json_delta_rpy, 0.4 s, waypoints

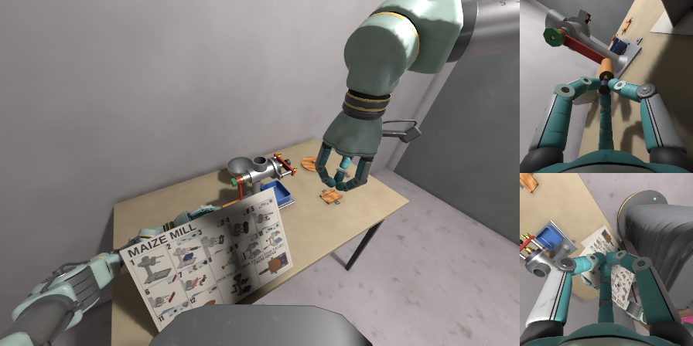R 402 -152 1199, 0 0 -100, -83 56 0, 2, tips 0 -11 145, 8 2 145, -7 3 145. L 595 190 849, 50 -87 0, -75 -43 -50, 14, tips 0 12 146, 14 -10 146, -14 -10 146. Base. Camera 111 2 1469, 76 1 -65, 1 -100 0

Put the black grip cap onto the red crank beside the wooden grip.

{"right": {"position": {"x": 0.0, "y": 0.1, "z": 0.0}, "grip": 0.10, "thumb": {"thumb_x": 0.0, "thumb_y": 18.5, "thumb_z": -10.2}, "index": {"index_x": -21.4, "index_y": -11.7, "index_z": -16.2}, "middle": {"middle_x": 21.4, "middle_y": -11.6, "middle_z": -17.2}}, "left": {"position": {"x": 0.7, "y": -5.5, "z": -2.4}, "grip": 0.00, "thumb": {"thumb_x": 0.0, "thumb_y": -6.1, "thumb_z": -3.0}, "index": {"index_x": -14.9, "index_y": 5.2, "index_z": -7.9}, "middle": {"middle_x": 14.1, "middle_y": 5.0, "middle_z": -7.0}}, "base": {"forward": 0.0, "left": 0.1, "turn_left": 0.0}}
